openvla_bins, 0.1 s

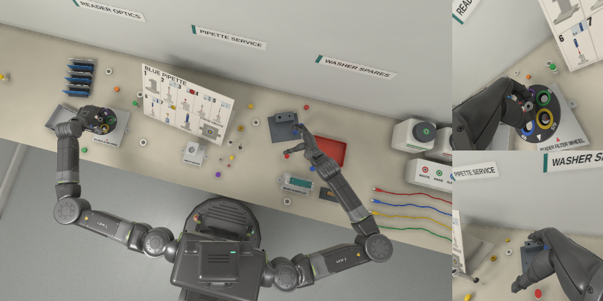R 268 -47 1184, -64 -7 77, 31 -94 18, 96, tips 15 -12 123, 21 106 124, 4 106 125, -13 107 122, -28 104 102. L -571 -141 1277, 0 18 98, -12 98 -18, 14, tips 16 -30 124, 25 -58 125, 5 -60 125, -10 -43 56, -22 -42 51. Base. Camera 1357, 0 -18 -98

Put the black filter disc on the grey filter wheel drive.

128 128 128 128 128 128 255 128 128 128 128 128 128 128 128 128 128 128 128 128 128 128 128 129 129 128 128 128 0 128 128 128 128 128 128 128 128 128 128 128 128 128 128 128 128 128 128
